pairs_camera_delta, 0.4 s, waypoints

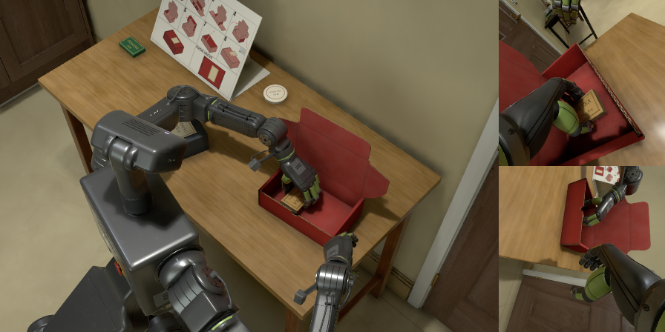R 253 240 1555, 59 32 74, -31 -76 57, 50, tips 15 14 124, 21 79 125, 4 79 125, -12 80 122, -27 82 109. L 136 89 1766, 1 61 80, -78 -50 39, 53, tips 15 -14 124, 22 -81 126, 4 -82 126, -13 -77 121, -27 -77 109. Base. Camera 1497, -1 -60 -80

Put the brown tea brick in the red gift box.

R: position x=-1 y=+0 z=+0 grip=-1 thumb thumb_x=+0 thumb_y=+0 thumb_z=+0 index index_x=+0 index_y=-1 index_z=+0 middle middle_x=+0 middle_y=-1 middle_z=+0 ring ring_x=+0 ring_y=+0 ring_z=-1 little little_x=+0 little_y=+0 little_z=+0 | L: position x=-1 y=+9 z=+11 rotation rx=+0.1 ry=-0.3 rz=+0.0 grip=-15 thumb thumb_x=+2 thumb_y=-22 thumb_z=-4 index index_x=-2 index_y=+14 index_z=-2 middle middle_x=-1 middle_y=+8 middle_z=-2 ring ring_x=+1 ring_y=+3 ring_z=+1 little little_x=+0 little_y=+0 little_z=+0 | base forward=+0 left=+0 turn_left=+0.0
